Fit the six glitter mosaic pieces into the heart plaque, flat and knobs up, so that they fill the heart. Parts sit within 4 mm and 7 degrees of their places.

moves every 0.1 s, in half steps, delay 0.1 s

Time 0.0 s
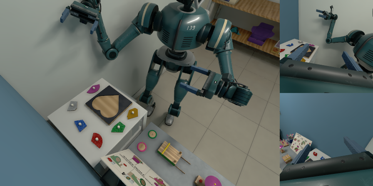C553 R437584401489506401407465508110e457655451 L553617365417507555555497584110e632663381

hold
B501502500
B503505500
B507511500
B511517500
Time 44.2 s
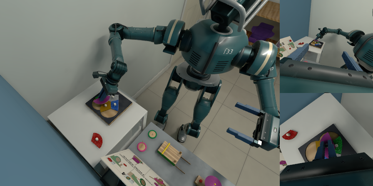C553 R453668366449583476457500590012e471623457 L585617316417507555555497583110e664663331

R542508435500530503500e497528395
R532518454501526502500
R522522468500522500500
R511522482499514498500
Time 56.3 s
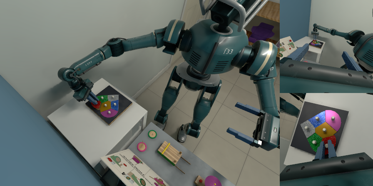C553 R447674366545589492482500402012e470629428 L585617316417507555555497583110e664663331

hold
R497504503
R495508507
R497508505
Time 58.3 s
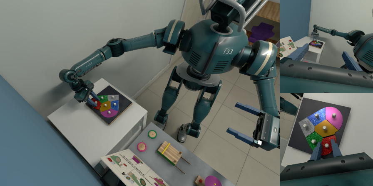C553 R446677367545589491482500402030e470630429 L585617315417507555555497583110e664663331

hold
R500498500
R498486501
R497470500
R493450501500510500500
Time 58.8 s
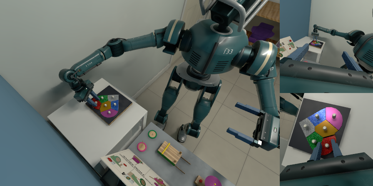C553 R446677367545589491482500402032e470630429 L585617316417507555555497583110e664663331

R487436503500520500500
R480430507500528500500
R472434508500534500500
R470442508500538500500
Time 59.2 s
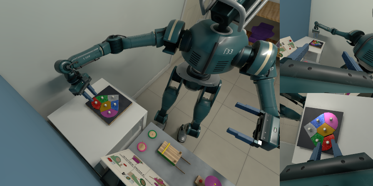C553 R444664368544589486470500405032e469626431 L585617316417507555555497583110e664663331

R468452509500538500500
R475468508500532500500
R483482504500526500500
R491492502500514500500
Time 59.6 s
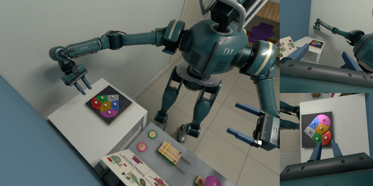C553 R438654369539589475447500415032e469622435 L585617316417507555555497583110e664663331

hold
hold
R500500500500500500500
R500502500
R503508500499502498500
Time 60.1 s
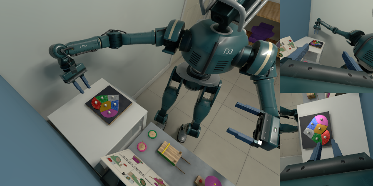C553 R436653370537589473441500419032e469622436 L585617316417507555555497583110e664663331

R506518500499506498500
R510534502496510495500
R513544502495512494500
R514550504493514492500e501510541
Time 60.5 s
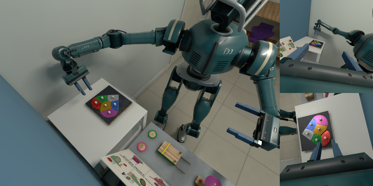C553 R438658370538587469437500422032e469623439 L585617316417507555555497583110e664663331

R514548504493516492500
R511540504495512494500
R507526502497508497500
R503512500
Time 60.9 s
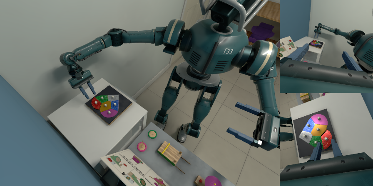C553 R441667371539584462430500428032e469626447 L585617316417507555555497583110e664663331

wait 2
R500500500
R502500499
R508504493
R514510488500500503500
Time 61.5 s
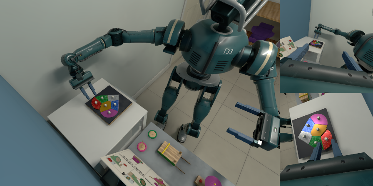C553 R441668370538584462430500429032e469626448 L585617316417507555555497583110e664663331

R518518484500500506500
R518526484501500507500
R514530485501500507500
R509528489500500506500
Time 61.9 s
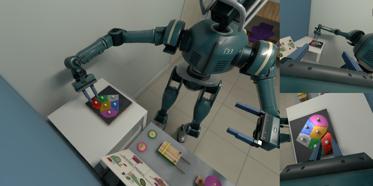C553 R444671368536585462430498429032e470626449 L585617316417507555555497583110e664663331

R506522495
R503514497500500503500
hold
R500502500
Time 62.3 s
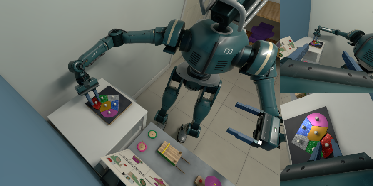C553 R446676366533586462430495429032e470627450 L585617316417507555555497583110e664663331

hold
R500500500500500500468
hold
hold
